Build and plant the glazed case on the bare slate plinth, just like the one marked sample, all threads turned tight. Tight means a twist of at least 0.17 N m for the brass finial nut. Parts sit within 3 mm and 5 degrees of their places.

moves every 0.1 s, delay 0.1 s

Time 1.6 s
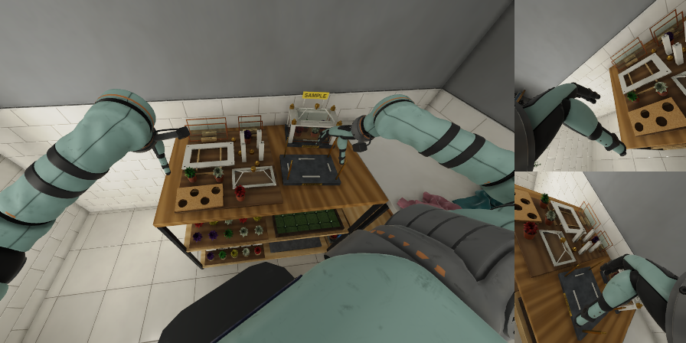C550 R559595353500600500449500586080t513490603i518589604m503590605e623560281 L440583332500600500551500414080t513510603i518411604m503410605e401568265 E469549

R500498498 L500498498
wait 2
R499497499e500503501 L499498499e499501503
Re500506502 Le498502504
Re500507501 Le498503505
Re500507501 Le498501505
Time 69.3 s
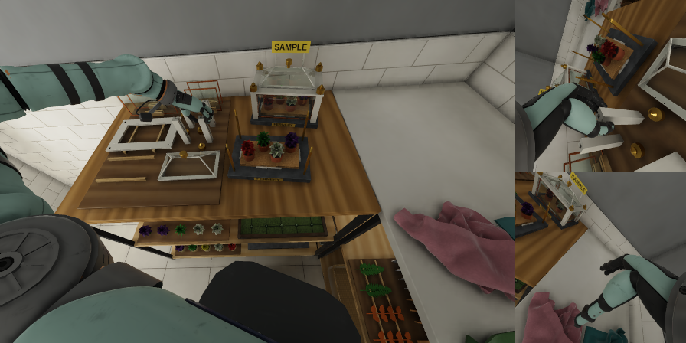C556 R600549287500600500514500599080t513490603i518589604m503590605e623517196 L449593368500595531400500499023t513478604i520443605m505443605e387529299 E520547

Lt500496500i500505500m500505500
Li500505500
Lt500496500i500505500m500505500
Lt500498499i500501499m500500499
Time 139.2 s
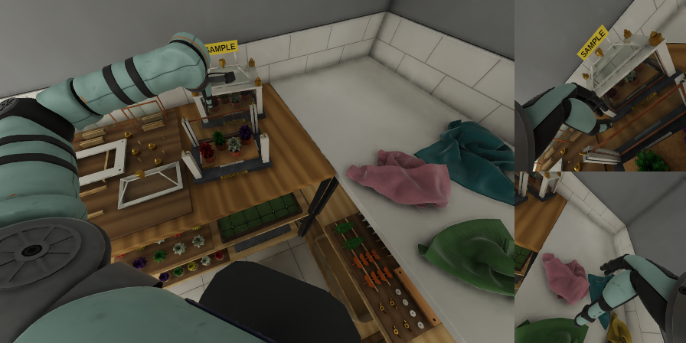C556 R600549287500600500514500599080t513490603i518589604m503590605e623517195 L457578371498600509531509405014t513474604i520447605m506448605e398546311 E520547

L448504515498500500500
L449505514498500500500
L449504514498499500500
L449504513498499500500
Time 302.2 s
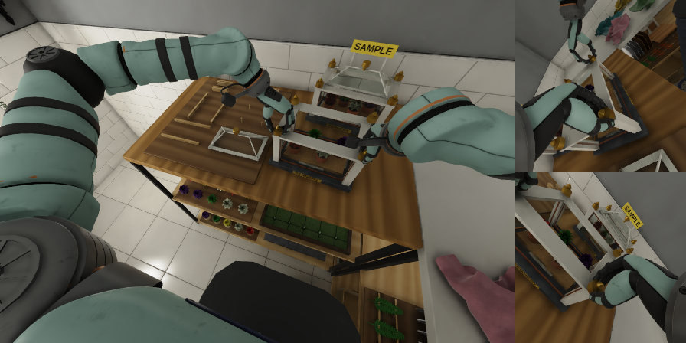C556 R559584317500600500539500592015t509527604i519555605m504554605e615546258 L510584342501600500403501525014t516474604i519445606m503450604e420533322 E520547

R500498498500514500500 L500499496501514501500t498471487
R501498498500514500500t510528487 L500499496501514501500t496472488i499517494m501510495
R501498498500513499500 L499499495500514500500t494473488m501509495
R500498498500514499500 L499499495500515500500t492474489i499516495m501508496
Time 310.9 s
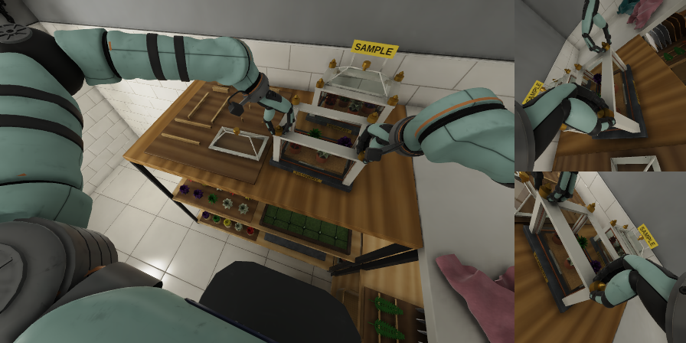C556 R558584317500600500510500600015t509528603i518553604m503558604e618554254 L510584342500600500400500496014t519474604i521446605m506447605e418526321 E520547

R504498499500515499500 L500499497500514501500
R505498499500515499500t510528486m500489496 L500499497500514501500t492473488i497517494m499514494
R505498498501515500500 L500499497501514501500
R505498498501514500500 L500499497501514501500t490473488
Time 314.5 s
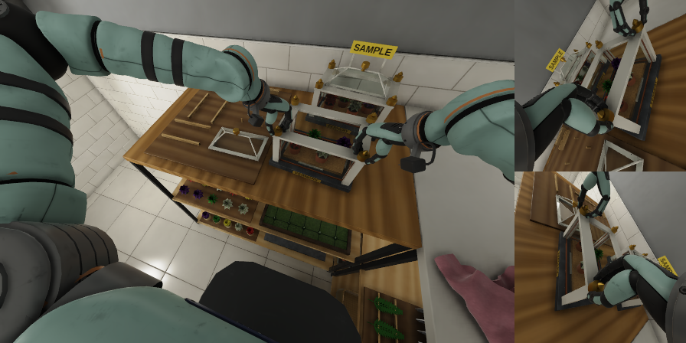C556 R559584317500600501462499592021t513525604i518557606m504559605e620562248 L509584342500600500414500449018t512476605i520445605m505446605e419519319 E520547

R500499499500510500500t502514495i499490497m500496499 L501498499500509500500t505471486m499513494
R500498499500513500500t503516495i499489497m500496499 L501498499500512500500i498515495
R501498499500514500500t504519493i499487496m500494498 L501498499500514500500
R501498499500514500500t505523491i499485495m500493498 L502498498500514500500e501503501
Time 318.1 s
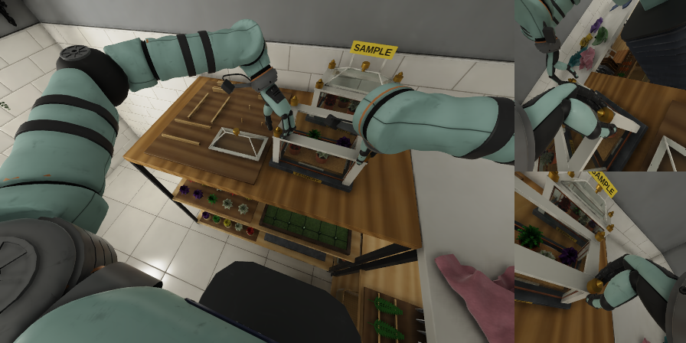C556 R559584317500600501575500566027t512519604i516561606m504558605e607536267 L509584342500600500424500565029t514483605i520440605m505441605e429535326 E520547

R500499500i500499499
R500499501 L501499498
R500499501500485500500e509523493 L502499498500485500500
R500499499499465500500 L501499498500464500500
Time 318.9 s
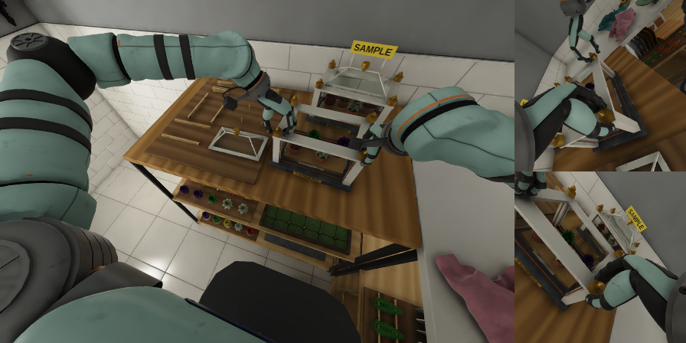C556 R559584317500600499522501597027t513519604i517560605m503559605e616554256 L509584342499600500400499506027t513481605i520441605m505441605e419527321 E520547

R501499499500455500500t500504500i500495500m500495500 L499499499500454500500t500494499i500505500m500504500
R501499500501454501500i500490500 L500499498500453500500i500509500
R501499500501462501500t500504500i500496500m500499500 L500499499501462499500t500495500i500504500m500504500e518486501
R500499499501481501500t500504500i500502500m500502500 L500498499502481499500t500501500i500499500m500504500
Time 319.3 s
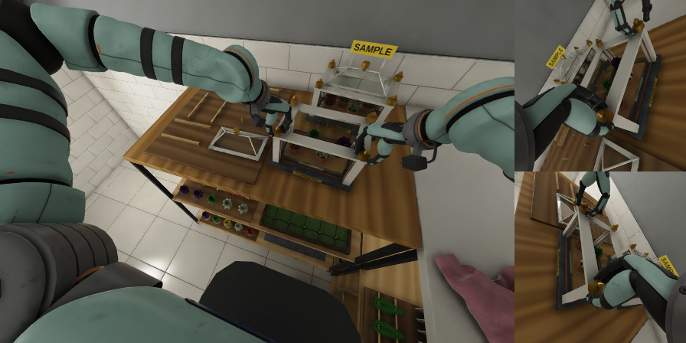C556 R559584318501600500454500589022t513522604i518557606m503557606e620563248 L509584341500600499421499439021t512477604i520444605m505443605e421516319 E520547

R499499498 Lm500504500
Rt500503499i499494499m500497499 L499499499m500502500
R499498499500503499500t501515495i499485496m500492497 L499499499500502501500t502488497i499506499m500504498
R500498499499508500500t503525489i499478493m500488496 L499499499500508501500t502478493i499512497m500509496
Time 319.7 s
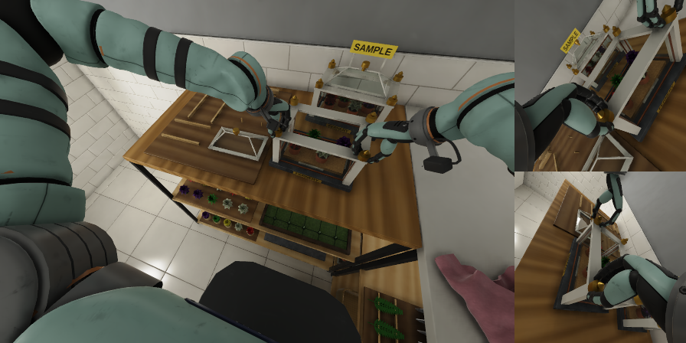C556 R559584317500600501439499580020t513524604i518558605m503558605e619565247 L509584341501600500432501426021t512479604i520444605m505446606e423514319 E520547

R500499499500512500500t503528487i499478492m501488496 L500499499500512500500t502481494i499510497m500508496
R500498499500514500500 L500498499500513500500t502480493i499510497m499509496
R501498499500514500500t504528487e499499502 L500498499500514500500t502479493i498511497m499510496
R502498500500514500500m500488495 L501499498500514500500
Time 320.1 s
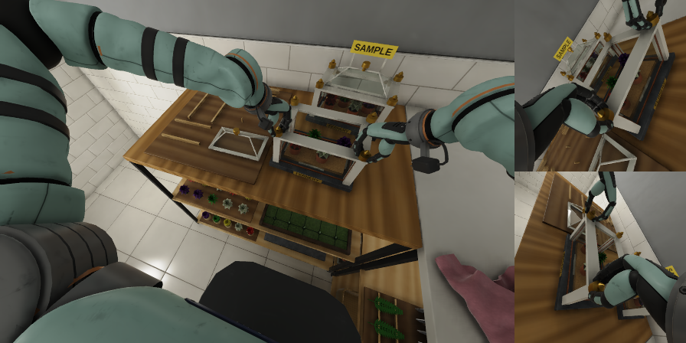C556 R559584317500600500453500588015t511526604i518553605m504556605e620563247 L509584341500600500422500438017t513475604i520446605m506447605e422515318 E520547

R502498500500514500500t507528487i499481492 L501499498500513500500i498512496
R503498499500514499500 L501499498500513500500t500478491i498514495
R503498499500514499500 L502499498500513500500t500475490i498516495m500511495
R503498500501514500500 L501499497500514500500t500472487i498517493m500512494
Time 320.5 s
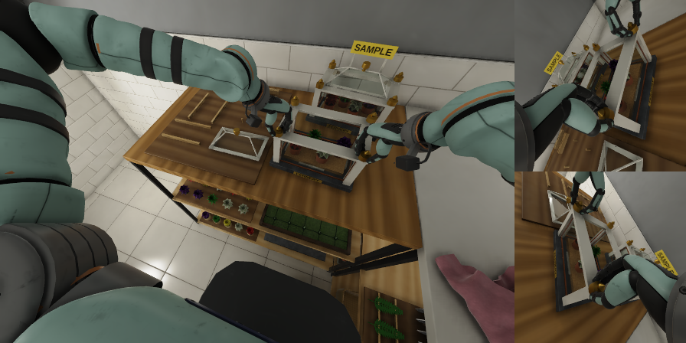C556 R559584317500600500472500596015t509526604i519552605m503556605e620562249 L510584342500600500411500455015t515475604i520445605m505448604e420517318 E520547

R503498499501514500500t511528487 L501499496500514500500t499472487
R503498499500515500500 L502499496500514501500i498518493
R504498499500515500500 L502499495500514501500
R504498499500514500500t514527488i497484493 L502498495499514500500t497474488
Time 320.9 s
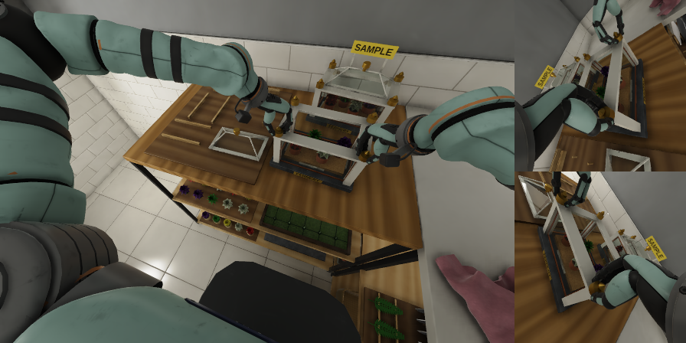C556 R559584317500600500492500600014t506527603i520551605m503555605e620559250 L510584342501600501403501474014t516473604i519444605m505449604e419519318 E520547

R504498499500514499500 L502498495499514500500
R504498499500515499500t517527488 L502499495500515501500t495474488i499520493m500510495
R505498498501515500500 L502499495500515501500
R505498498501515500500t520527488i498486494 L501499495500514501500
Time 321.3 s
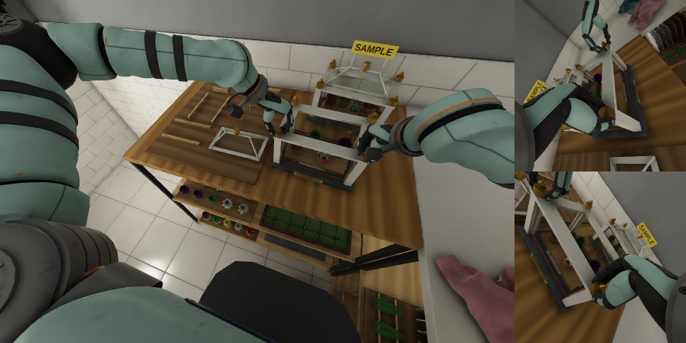C556 R559584317500600500512500599013t504527603i519550604m503556605e618556253 L510584341501600500400501494014t518473604i518443605m505450604e419524320 E520547

R506498498500516499500t506526489i498483493m501485496 L501499495500514501500t492474488m500507496
R506498497500515500500t496517491 L501499494500515501500t497479490i498523491m500502499
R504497495500514500500t494510496m500488496 L499499494500515501500t507482491i498521493m500505498
R503498493500514499500t494506497i500487494 L497498494500514501500t508485493i498519494e507507504
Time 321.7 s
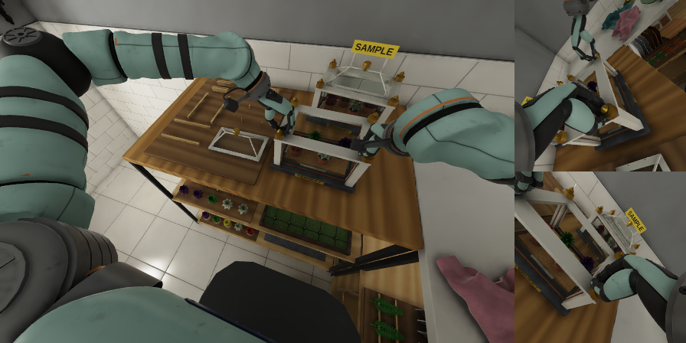C556 R559584317500600501533499595000t522543598i517546604m504552605e616552256 L510584341501600500401501515000t508461599i519445605m505454602e420527320 E520547

R503498492500515499500t494503499i501490496m500492497 L497498494501514501500e508506504
R503498492500515500500t493498501i501494498m500494498 L497499494501514501500t506488495m499508497e508507504
R503498493499511500500t494497502i500496499m500494498 L497499495500512501500t504491496i498517495m499507498
R503498493499506500500t493490503i500502500m499499498 L497499495t503501501i500510497m499500500
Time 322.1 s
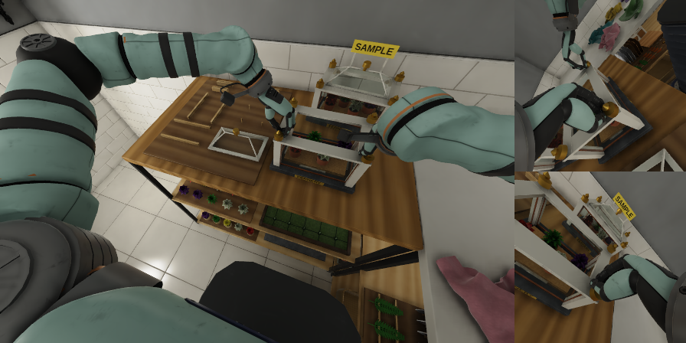C556 R559584317500600501552499585000t522542599i518545604m504553606e613546260 L510584340501600500406501535000t511459599i519445606m505454602e422530321 E520547

Rt492482505i500511501m500504499 Lt502515504i501500499m500491502
Rt491478505i500514501m500506499 Lt502520504i501497499m500487502
Rt490475506i500513501m500505500 Lt503521504i501498499
Rt489481502i500509501m500504500 Lt501512502i502499499
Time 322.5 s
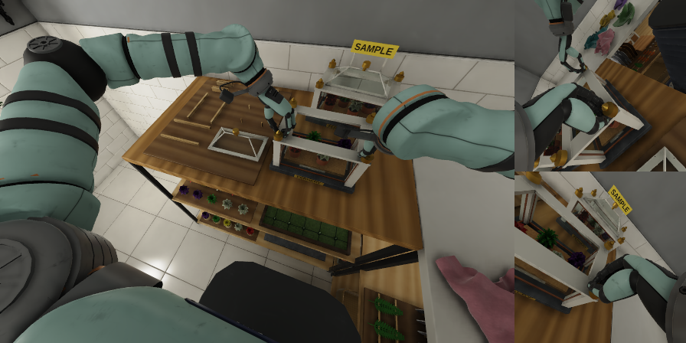C556 R559584317500600500556500583011t522531603i518554605m504557605e612544261 L510584340501600500408501540013t512470603i519441606m505447604e423530322 E520547

Rt494492500i500504500m500501500 Lt500504500i501501499
Rt498500500i500499500
Rt501504500m500499500 Li500502500
hold
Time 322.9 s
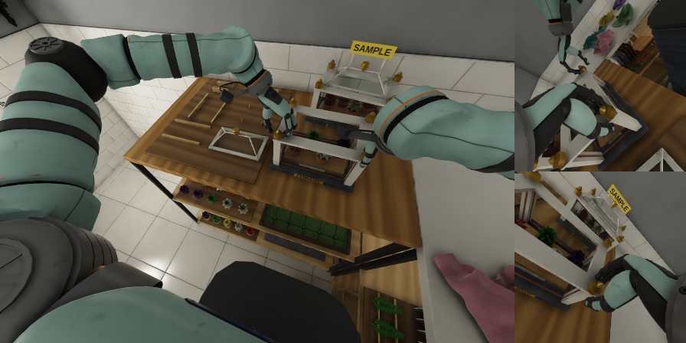C556 R560584317500600500557500583032t511515604i518561605m504560605e612545262 L509584341500600500408501540028t513481604i521439605m505441605e423531324 E520547

Li500503500
hold
Li499504499
Lt500505500i499499499m500495500
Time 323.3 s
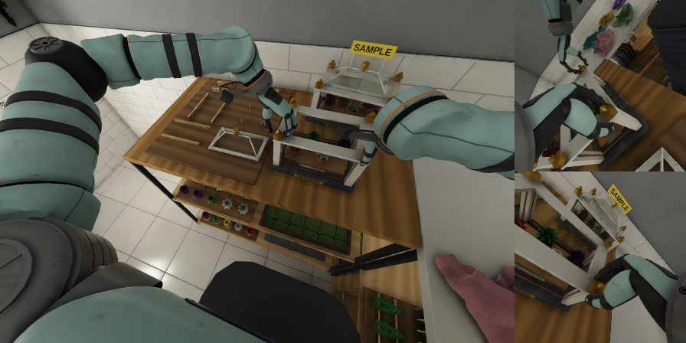C556 R560584317500600500556500583027t513519605i518560605m504559605e612545262 L509584341500600500408500540027t513480604i521439605m505441605e423531323 E520547

Li499498499
Li499498500
Li500498500
L500495499
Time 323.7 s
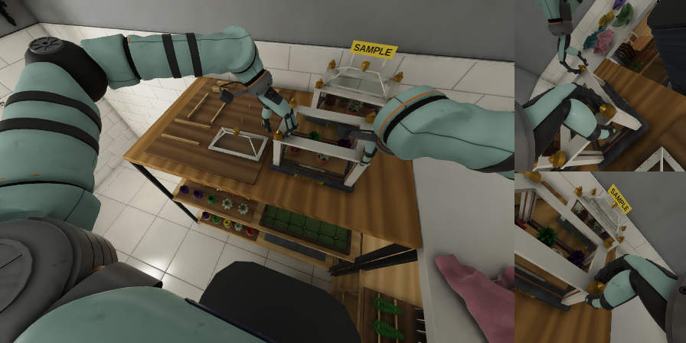C556 R560584317500600500556500583027t513519605i518560605m504559605e612545262 L509584341500600500408500540035t512485604i520437605m505436605e423531323 E520547

L500490499
L500487498
L500487498
L500489499
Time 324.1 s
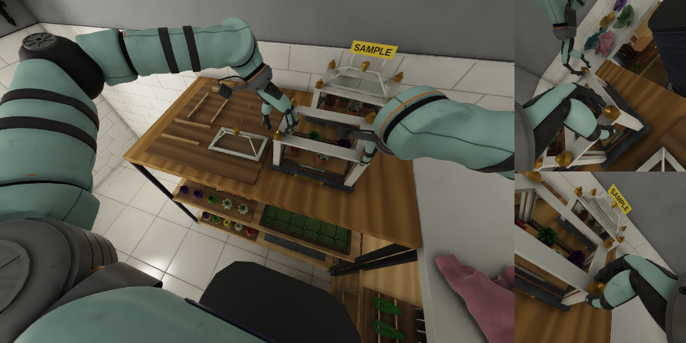C556 R560584317500600500556500583027t513519605i518560605m504559605e612545262 L509580341500600500408500540036t512485604i520436605m505436605e423529323 E520547

hold
hold
hold
L501503494t500496500i500504500m500504500
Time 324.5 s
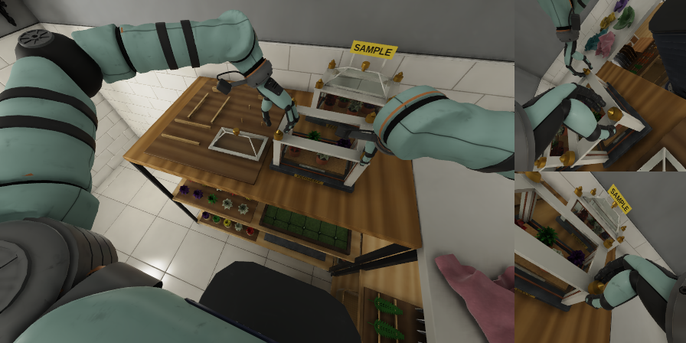C556 R560584317500600500556500583027t513519605i518560605m504559605e612545262 L509579341500600500408500540036t512485604i520436605m505436605e423528323 E520547

L502508490
L501511492
L500511496t501493499m500503499
L500506499t500500501m500501500
